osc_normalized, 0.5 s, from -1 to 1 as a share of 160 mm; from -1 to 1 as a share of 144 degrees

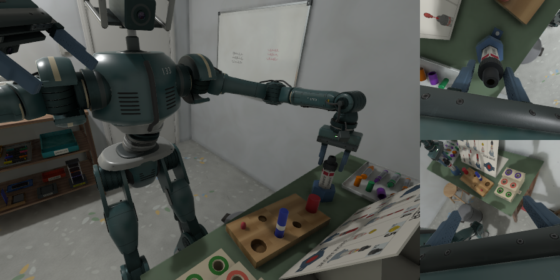R 335 -211 449, 47 57 -68, 68 -72 -13, 110. L 500 448 132, 0 -1 -100, -98 -22 0, 50. Base. Camera 738 -234 496, -72 55 -43, 60 80 2

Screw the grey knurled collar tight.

[0.000, 0.000, 0.000, 0.000, 0.000, 0.000, -1.00, 0.000, 0.001, -0.002, -0.002, 0.003, 0.443, 0.08, 0.000, 0.000, 0.000]
